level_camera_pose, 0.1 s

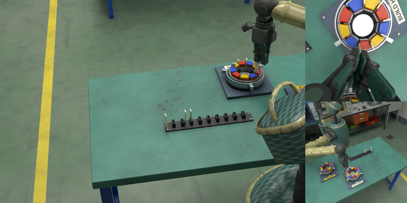R 361 1086 1641, 0 100 -1, 68 0 74, 2. Base. Camera 1234, -4 61 79, 100 6 0
R590771660500600499568500574002 B500500500

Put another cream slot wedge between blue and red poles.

R590774660500600499568500574000
